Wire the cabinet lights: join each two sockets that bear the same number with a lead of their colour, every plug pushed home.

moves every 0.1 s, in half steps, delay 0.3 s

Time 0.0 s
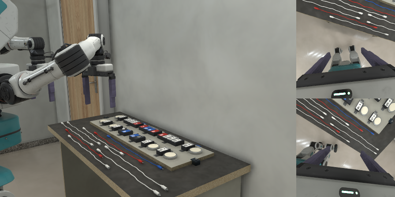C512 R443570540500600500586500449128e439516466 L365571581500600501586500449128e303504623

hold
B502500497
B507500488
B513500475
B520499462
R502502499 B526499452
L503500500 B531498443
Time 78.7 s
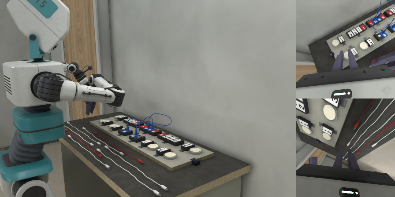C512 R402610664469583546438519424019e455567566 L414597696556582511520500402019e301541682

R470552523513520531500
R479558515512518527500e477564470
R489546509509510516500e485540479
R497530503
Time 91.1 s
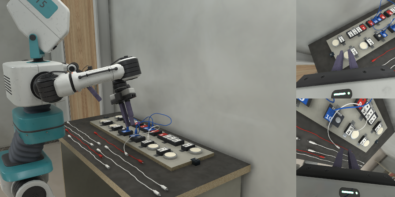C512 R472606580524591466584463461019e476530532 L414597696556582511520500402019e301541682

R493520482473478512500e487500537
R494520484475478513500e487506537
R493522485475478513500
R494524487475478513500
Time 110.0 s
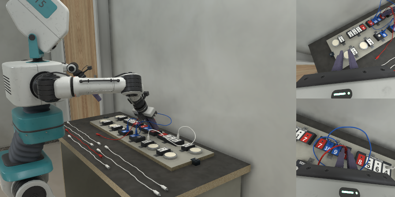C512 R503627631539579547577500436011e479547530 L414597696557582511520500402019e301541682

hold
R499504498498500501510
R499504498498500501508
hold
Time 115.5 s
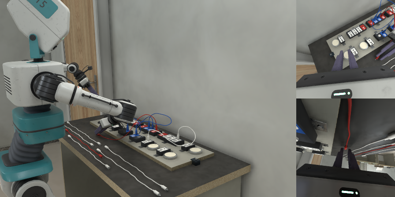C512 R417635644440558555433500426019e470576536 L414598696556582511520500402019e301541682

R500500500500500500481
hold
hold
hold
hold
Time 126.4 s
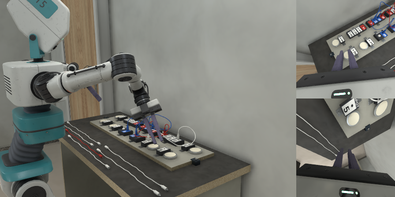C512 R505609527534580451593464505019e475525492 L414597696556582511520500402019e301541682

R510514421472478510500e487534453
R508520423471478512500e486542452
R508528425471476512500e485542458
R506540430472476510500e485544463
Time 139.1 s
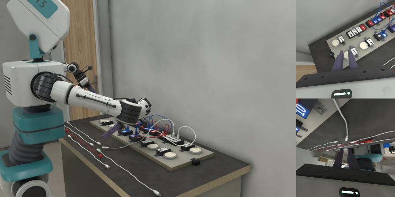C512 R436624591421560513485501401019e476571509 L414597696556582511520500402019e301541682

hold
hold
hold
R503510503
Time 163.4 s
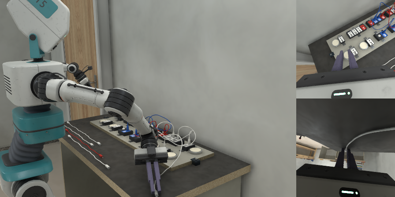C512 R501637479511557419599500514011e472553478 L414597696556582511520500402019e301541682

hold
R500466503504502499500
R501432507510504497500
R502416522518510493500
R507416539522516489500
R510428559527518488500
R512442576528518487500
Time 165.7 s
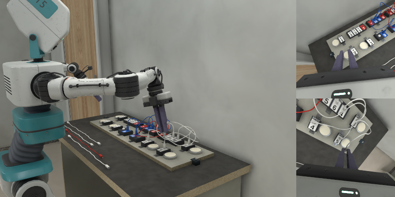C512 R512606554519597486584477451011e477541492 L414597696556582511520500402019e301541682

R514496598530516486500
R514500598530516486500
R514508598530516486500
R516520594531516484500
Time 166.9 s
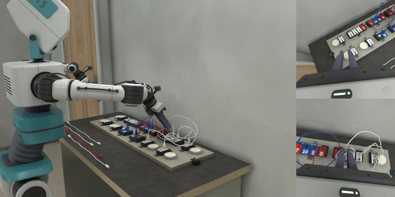C512 R520620608549581532557498418011e480554513 L414597696556582511520500402019e301542682

hold
hold
hold
R499508498
R499514498
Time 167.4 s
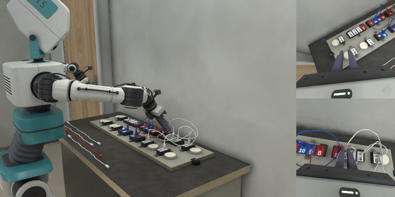C512 R520623608549581532557498418011e480555513 L414597696556582511520500402019e301542682

R499520498
R498520501
R499522498
R496528498
R495536497500500503500
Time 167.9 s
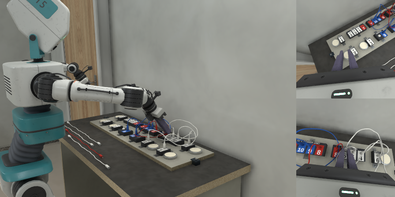C512 R519625608548581532557498418011e480556513 L414597696556582511520500402019e301542682

R495542497
R493538495
R493532495
R497520497
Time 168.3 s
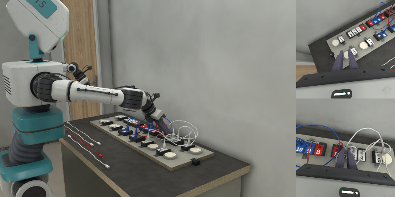C512 R519626608550580533557498418011e479558512 L414597696557582511520500402019e301541682

R500506500e502488509
R500504500
hold
hold
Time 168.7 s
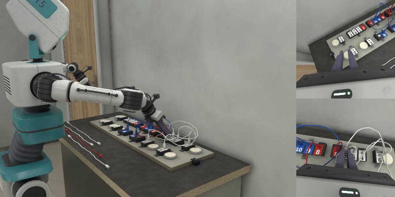C512 R519627608550580533557498418011e479559512 L414597696557582511520500402019e301542682

R500504500498500501510
R500504500498500501508
hold
hold
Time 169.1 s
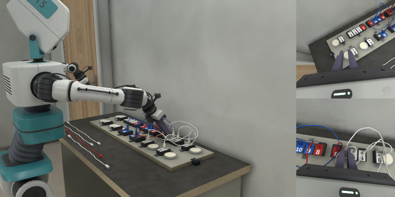C512 R520627608549581532557498418011e480557513 L414597696556582511520500402019e301542682

R498500501
hold
hold
hold
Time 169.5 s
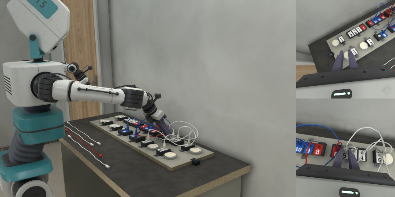C512 R520628608548582532557498418019e480557513 L414597696556582511520500402019e301541682

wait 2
R485478492 L481504505506508513500
R470452480 L461510509511516525500
R464432473 L452510511512518529500
R460428468 L452512511511518532500
R462426461 L453512513513518534500
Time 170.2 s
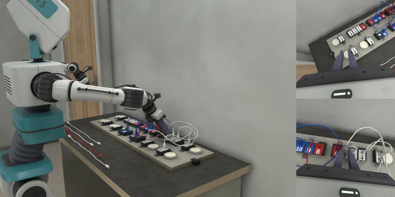C512 R518626607548582532557498418019e480556512 L413598697553584511518502402019e301541682

R467428455e497460456 L455510512513518531500
R475432445 L454510510513518531500e514484504
R485440439 L452512511513518531500
R496462451 L455512512513518531500
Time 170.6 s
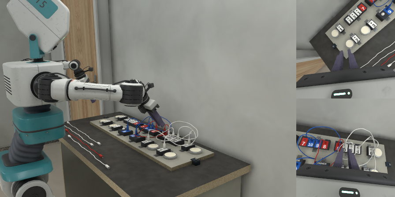C512 R510610600549581532557498418019e480550504 L402600699534593513502513401019e304539683

R502484472 L454514510511518532500
R504496489 L455512512513518531500
L452512511513518531500
L454512510513518531500
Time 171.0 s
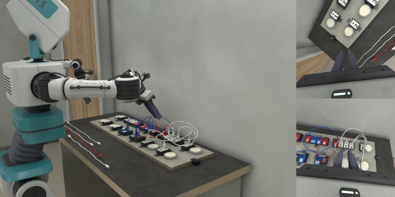C512 R506599590548581532557498418019e478544492 L393602701517597518486521403019e307537684

R500500500 L454512510513518531500
L454514510513518531500
L454516510511518532500
L455516512511518532500
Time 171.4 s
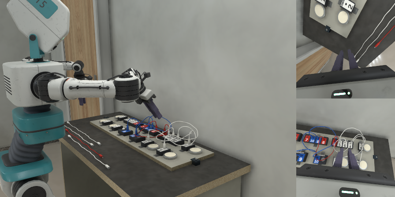C512 R507597587548582532557498418019e477544491 L383605704497596526468524408019e310536685

L455518512513518531500
L457520510513518531500
L457522510513518531500e519498505
L458526509513518531500
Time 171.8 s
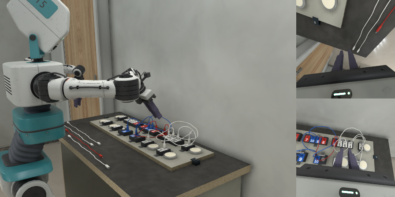C512 R507597587548582532557498418019e477544491 L373608706479591537450523416019e313536686

L461530509513518531500
L464534507512518529500e526518507
L468538506512518529500e532528507
L475544505513518531500e552526509
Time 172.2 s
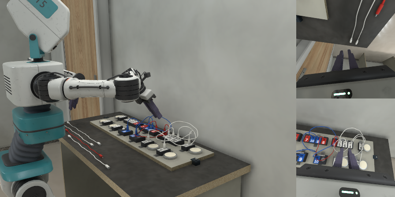C512 R507597587548582532557498418019e477543491 L362614709464578551433515428019e317536687

L484548503512516529500
L493540501507510518500
L497528500
hold
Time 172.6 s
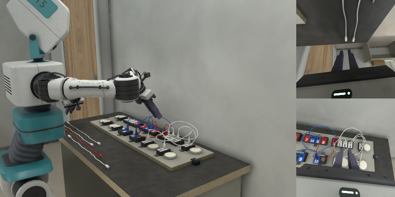C512 R507597587548582532557498418019e477543491 L355622710455563563421504439019e325541689

L500504500
R500500500
hold
hold
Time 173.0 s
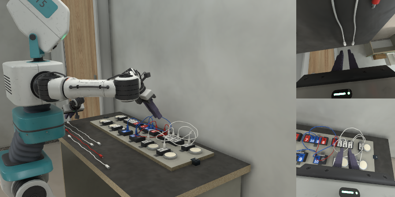C512 R507597587548582532557498418019e477543491 L354628710453557567418500443019e332544689

L500520500
L499540498499502498500e502530499
L497540500
L498528501
L502514499
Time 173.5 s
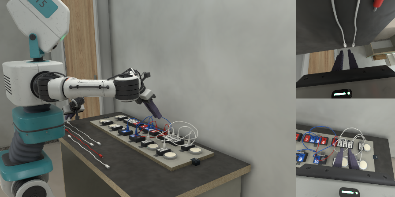C512 R507597587548582532557498418019e477543491 L354631710453558567418500443019e332545689

L500506500
hold
hold
L500500500500500500481
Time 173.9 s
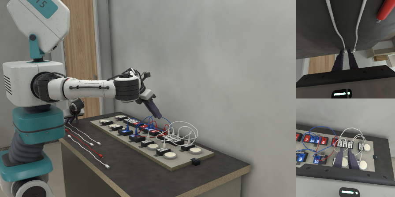C512 R507597587548582532557498418019e477543491 L354637710454558567418500443019e333549689

hold
hold
hold
hold
hold
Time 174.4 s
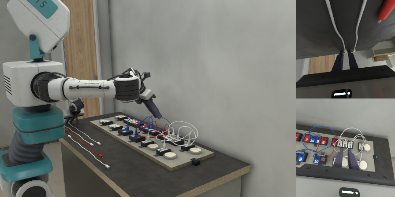C512 R507597587548582532557498418019e477543491 L354637710454558567418500443017e333549689

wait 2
L502468499499496496500
L506436498495494491500
L516422491493488482500
L526426484489484475500
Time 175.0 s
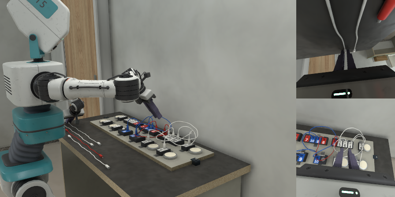C512 R507597587548582532557498418019e477543491 L354636710454558567418500443010e333549689

L539434478488482471500
L549444472488482471500
L558456467490482472500
L564468464488482471500
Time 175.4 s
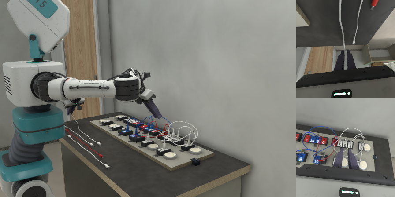C512 R507597587548582532557498418019e477543491 L358620708458570558424509435010e322543688

L568478463488482471500e520480502
L570482462488482471500e523480502
L570486459488482471500
L570490459487482469500
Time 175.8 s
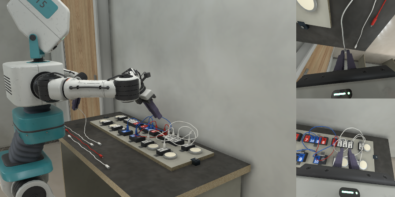C512 R507597587548582532557498418019e477543491 L371611700468582547437518424010e322539688

L569492461487482469500
L569492461487482469500
L570492459487482469500
L572492461488482471500
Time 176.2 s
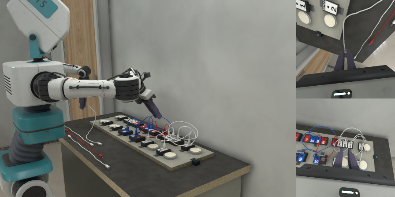C512 R507597587548582532557498418019e477543491 L387608692482592535453524415010e327536688

L572492461490482469500e516494500
L570492459489482468500e510494499
L567490459487484469500
L569492461487484469500
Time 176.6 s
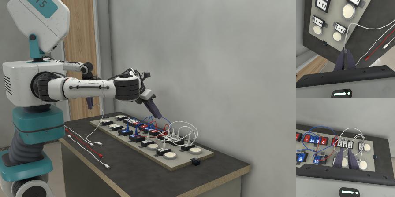C512 R507597587548582532557498418019e477543491 L400606684497596527469524408010e331536689

L570494459487482469500
L570494459488482471500
L570498459488482471500
L570502459489482468500
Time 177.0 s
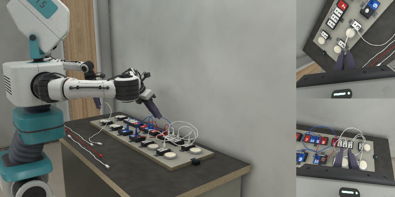C512 R507597587548582532557498418019e477544491 L418604674519596518490520403010e334536689

L569512461489484468500e518514500
L566522463489484468500
L555540469488482471500
L542558475490482472500
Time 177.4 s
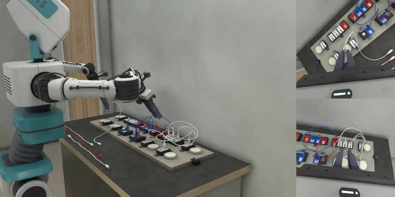C512 R507597587548582532557498418019e477544491 L433604665538591514507512401010e339538689

L522568486493490480500
L506566495
L500546500
L498524501
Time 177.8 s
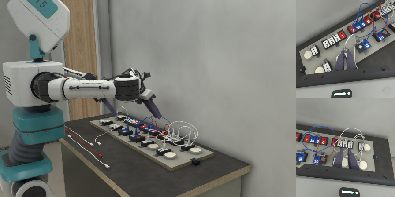C512 R507597587548582532557498418019e477544491 L444612659553584513520502402010e344545689

hold
hold
L500500500
hold
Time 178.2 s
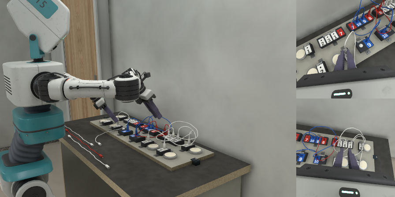C512 R507597587548582532557498418019e477544491 L445623658557581512521500402010e344551688

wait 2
L500506500
L500512500
L500518500
L499520498e504502499
L496522498
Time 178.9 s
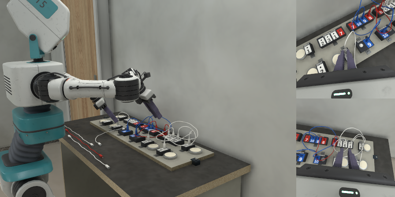C512 R507597587548582532557498418019e477544491 L445623658557582513521500402010e344552688

L496528498
L493536498
L492542499
L490538498
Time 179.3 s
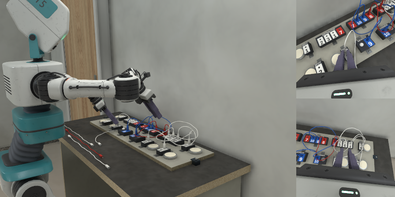C512 R506597587548582532557498418019e477543491 L445626658558581513521501402010e344553688

L493532498
L496520498
L500506500
L500504500
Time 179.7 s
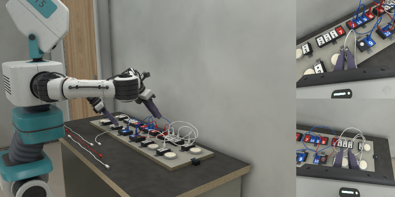C512 R506597587548581532557498418019e477543491 L444627658560579514521501402010e343554688

hold
hold
hold
L500504500498500501510
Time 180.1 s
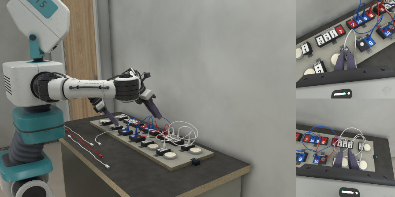C512 R507598587548582532557498418019e477544491 L445627658557581513521500402010e344553688

L500504500498500501509
hold
hold
hold
hold
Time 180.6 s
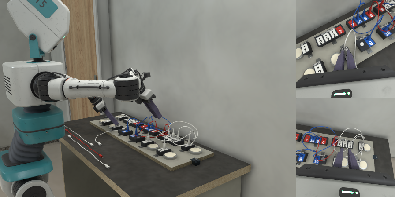C512 R507597587548582532557498418019e477543491 L445627658557581512521500402010e344553688

hold
hold
L481470495
L461444491498498501500
L461444491488490505500
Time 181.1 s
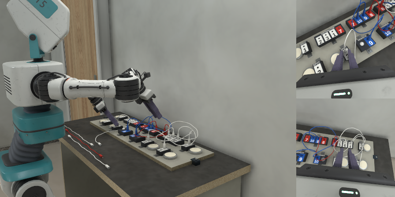C512 R507597587548582532557498418019e477543491 L444628658557582512521500402019e344553688

L471458490479482510500
L477466488475478511500
L477468485473476512500e494476502
L477470482472476513500
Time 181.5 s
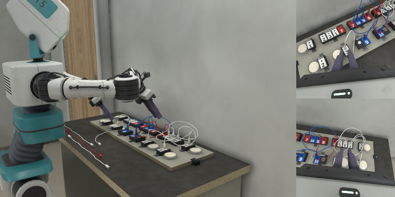C512 R506597587548582532557498418019e477543491 L438619657555583511524497403019e339549689

L479472478472476513500
L481476474473476512500
L484480472473476512500
L486484468473476512500
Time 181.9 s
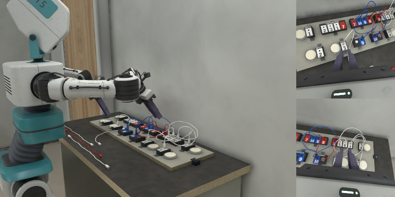C512 R507597587548582532557498418019e477544491 L433611654546589503542481411019e337545689

L486486465472476510500
L489490462472476510500
L491496461473476512500
L493500461473476512500
